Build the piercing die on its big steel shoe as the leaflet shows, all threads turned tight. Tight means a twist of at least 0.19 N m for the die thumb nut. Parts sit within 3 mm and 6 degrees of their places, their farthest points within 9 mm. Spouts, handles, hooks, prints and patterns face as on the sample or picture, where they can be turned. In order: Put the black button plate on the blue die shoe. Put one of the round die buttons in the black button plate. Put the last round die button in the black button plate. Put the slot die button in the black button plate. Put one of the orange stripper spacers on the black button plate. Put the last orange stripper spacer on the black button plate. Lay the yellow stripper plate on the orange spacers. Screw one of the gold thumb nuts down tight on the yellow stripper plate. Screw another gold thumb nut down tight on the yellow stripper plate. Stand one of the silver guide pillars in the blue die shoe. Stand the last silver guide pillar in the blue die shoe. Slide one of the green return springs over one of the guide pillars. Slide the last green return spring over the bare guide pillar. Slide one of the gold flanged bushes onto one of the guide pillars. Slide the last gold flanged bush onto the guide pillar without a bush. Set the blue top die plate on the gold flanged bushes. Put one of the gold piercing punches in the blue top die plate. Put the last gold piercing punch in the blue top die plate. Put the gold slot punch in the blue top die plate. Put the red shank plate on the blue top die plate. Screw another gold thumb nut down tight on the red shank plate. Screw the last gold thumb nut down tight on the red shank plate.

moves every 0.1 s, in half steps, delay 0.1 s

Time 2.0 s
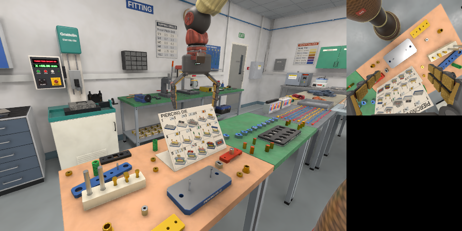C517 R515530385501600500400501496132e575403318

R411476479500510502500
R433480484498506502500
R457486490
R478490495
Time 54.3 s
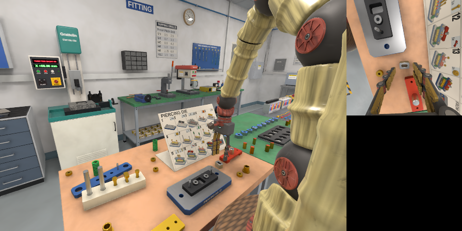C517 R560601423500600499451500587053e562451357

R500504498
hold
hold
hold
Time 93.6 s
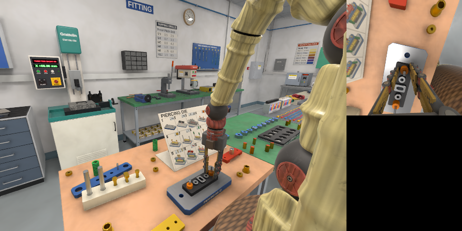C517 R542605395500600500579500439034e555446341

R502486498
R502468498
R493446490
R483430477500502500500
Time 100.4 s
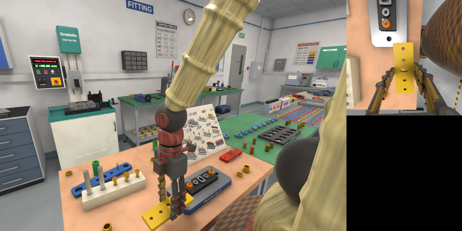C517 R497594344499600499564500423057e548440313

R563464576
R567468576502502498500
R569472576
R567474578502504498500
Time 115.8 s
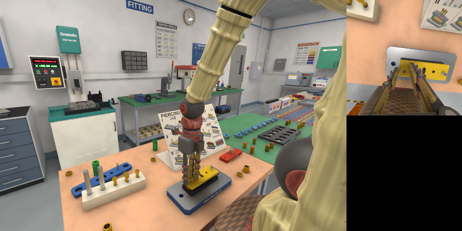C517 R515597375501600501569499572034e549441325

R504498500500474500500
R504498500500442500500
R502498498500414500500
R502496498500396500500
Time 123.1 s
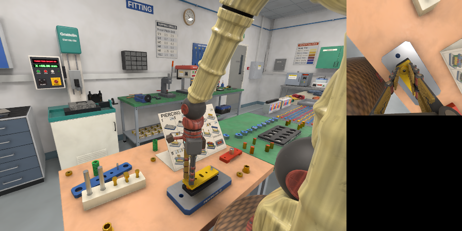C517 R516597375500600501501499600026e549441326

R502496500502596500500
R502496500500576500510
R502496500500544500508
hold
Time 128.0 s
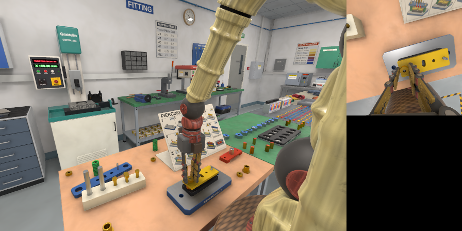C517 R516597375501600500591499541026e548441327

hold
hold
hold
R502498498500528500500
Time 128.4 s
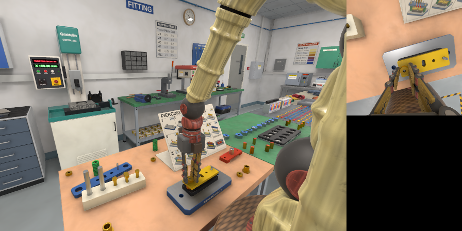C517 R516597375501600500591499541025e548441327

R502498498502558500500
R502498498502586500500
R502498498500604500500
R502498498500614500500
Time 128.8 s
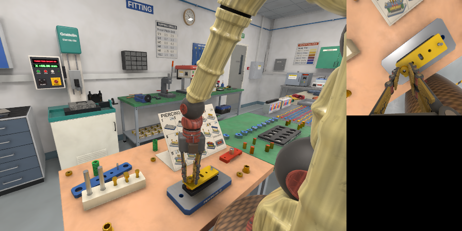C517 R516597375501600500600499495025e548441327

R502498498500616498500
R502498498500614498500
R502498498502614498500
R502498498500614498500
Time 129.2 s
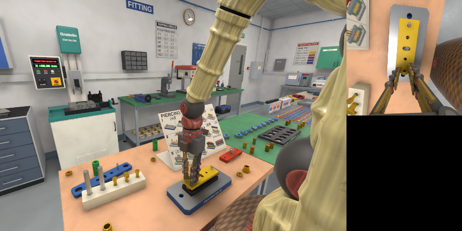C517 R515597375501600499564499423025e548441327

R502498498500616500500
R502498498500616500500
R502498498500614500500
R502498498502614500500
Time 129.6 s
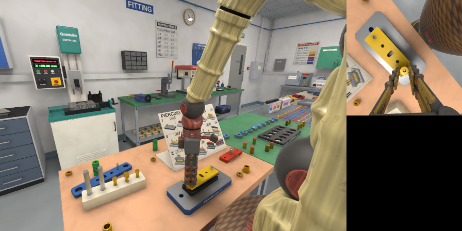C517 R516597375501600499486499401025e548441327

R502498498502616500500
R502498498502616500500
R502498498502614500500
R502498498502614500500
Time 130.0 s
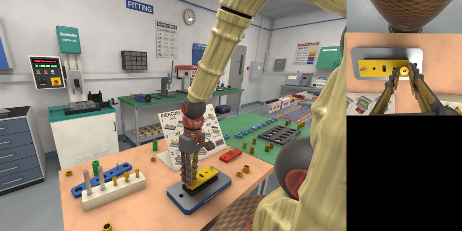C517 R516597375499600499417499444025e548441327

R502498498502616498500
R502498498502616498500
R502498498502614498500
R502498498500614498500
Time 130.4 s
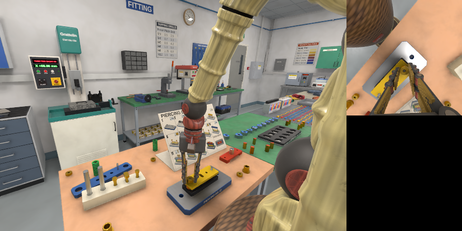C517 R516597375499600500403499523025e548441326

R502498498500616500500
R502498498500616500500
R502498498500614500500
R502498498500614500500
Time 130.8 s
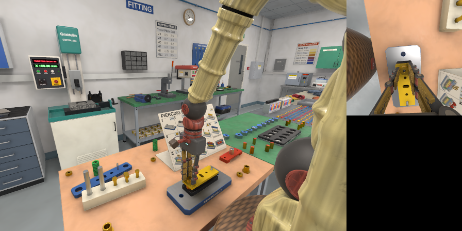C517 R516597375499600501452499588025e549441326

R502498500500614498500
R502498500500616498500
R502498500502612500500
R502498500502596500500
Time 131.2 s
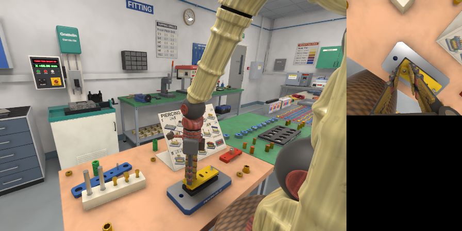C517 R516597375501600501532499595025e548441326

R502498500502574500510
R502498500502544500508
hold
hold
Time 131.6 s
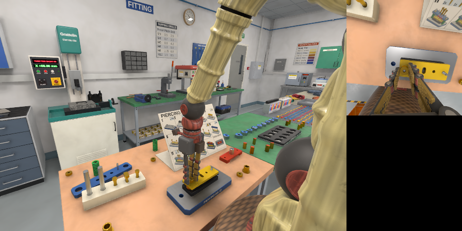C517 R516597375501600500571499571025e548441326

hold
hold
hold
hold
R504496498500472500500
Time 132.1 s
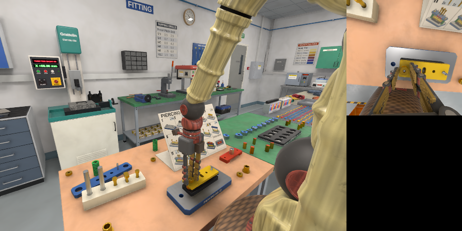C517 R515597375501600501570498571033e548441326

R502496498498442500500
R502498500498414500500
R502498500500396500500
R504498500500388500500
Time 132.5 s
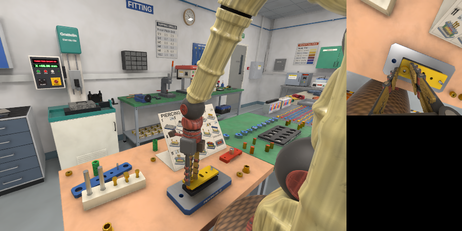C517 R515597375501600501540499592033e548441326

R504496498500386500500
R504498500498386500500
R502498500498386500500
R502498500498386500500
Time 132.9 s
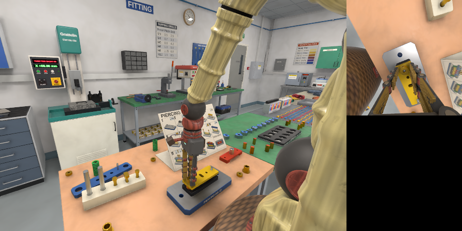C517 R516597375500600501460499592033e548441326

R502496500500384500500
R504496498500384500500
R504496498498386500500e502504502
R502498500498386500500
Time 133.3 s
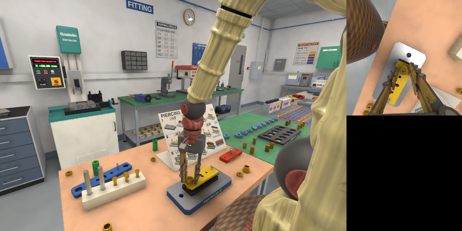C517 R516597375500600501405500532033e548441326

R502498500498386500500
R502498500500386500500
R502498500500386500500
R502498500498386500500
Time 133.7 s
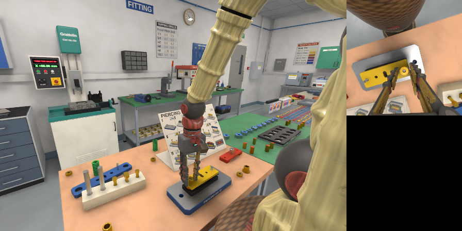C517 R516597375500600499412500452033e548441327

R502496500498386500500
R502496498498386502500
R504496498500386502500
R504498498500386500500
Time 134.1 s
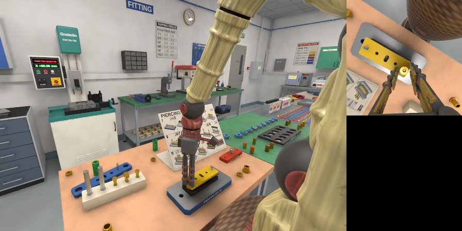C517 R515597375501600498476499403033e548441327

R502498498500384500500
R502498500500384500500
R502498500500386500500
R504496500500386500500
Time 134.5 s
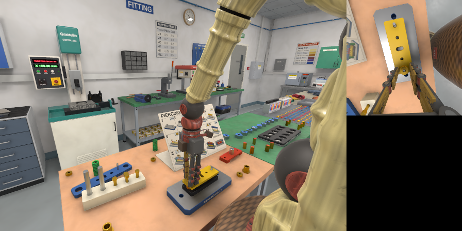C517 R515597375501600499556499417033e548441327

R502496498498386500500
R502496498498386500500
R502498500500388500500
R504498500500404500500
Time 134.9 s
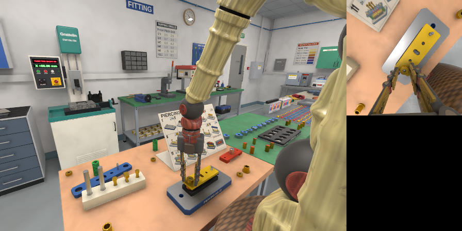C517 R515597375502600500599498485033e548441327

R504496500500426500500
R502496500500458502500
hold
R502498500500498500500
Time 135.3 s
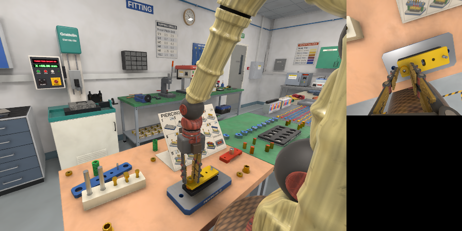C517 R516597375502600501592498539033e548441326

R502498498500500500466
hold
hold
hold
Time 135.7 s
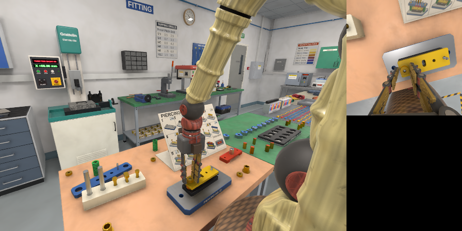C517 R515597375501600501592498540033e548441326

hold
hold
hold
hold
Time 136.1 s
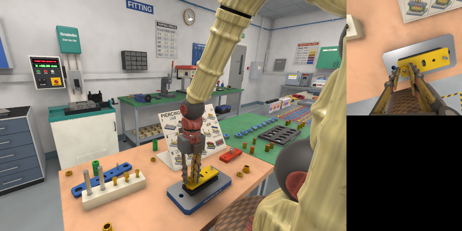C517 R516597375501600501592498540026e548441326

hold
hold
hold
hold
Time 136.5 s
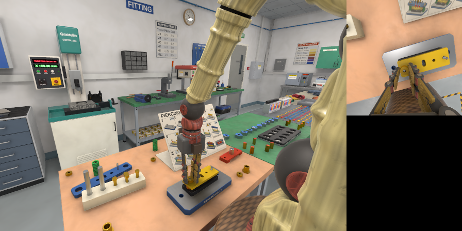C517 R516597375501600501592498539026e548441326

R502498500500528500500
R502498500500558500500
R502498500500586500500
R502498500500604500500
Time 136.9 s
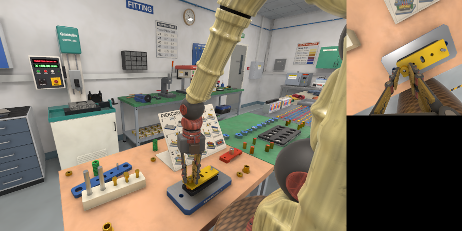C517 R516597375502600500599498513025e548441327

R502498500500612500500
R502498500500614500500
R502498500502614500500
R502498500502614500500
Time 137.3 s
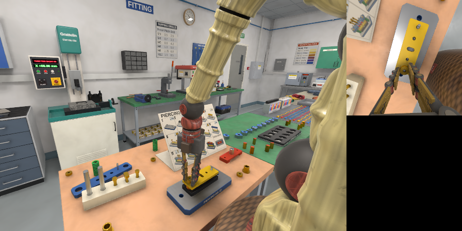C517 R515597375501600499578498437025e548441327

R504498498502614500500
R504498498502614500500
R504498498502614500500
R504498498502614500500
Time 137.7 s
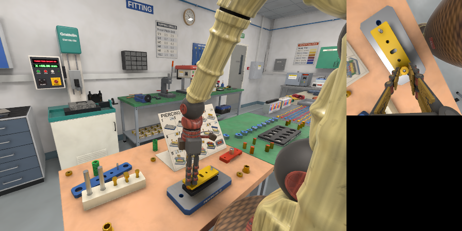C517 R515597375501600498506498400025e548442327

R502498498502614500500
R502498498502614498500
R502498498502614498500
R502498498502614498500
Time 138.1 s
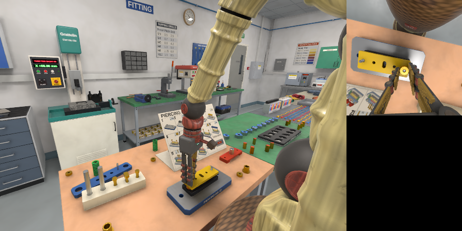C517 R516597375500600498431499428025e548442327

R502498498502614498500
R502498498502614498500
R502498498502614498500
R502498498502614498500
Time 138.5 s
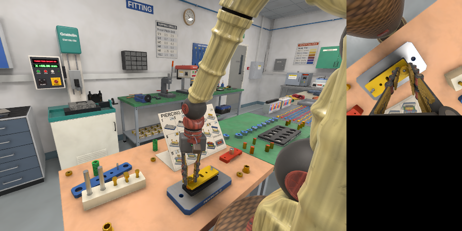C517 R516598375499600499400499502025e548441327

R502498498502614498500
R500498498502612498500
R500498498500612498500
R500498498500614500500
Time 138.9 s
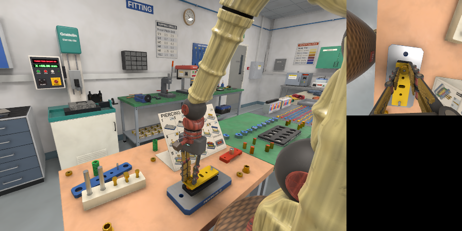C517 R516598375500600501434499575025e549441326

R500498498500614500500
R500498498500614500500
R500498500500614500500
R502498500502610500500
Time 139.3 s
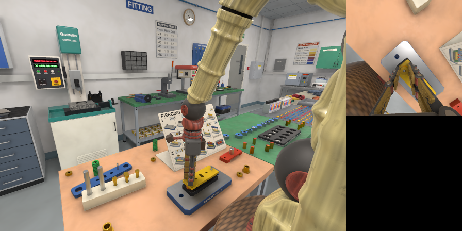C517 R516598375501600501511499599025e548441326

R502498500502596500500
R502498500502574500510
R502498500502542500508
hold
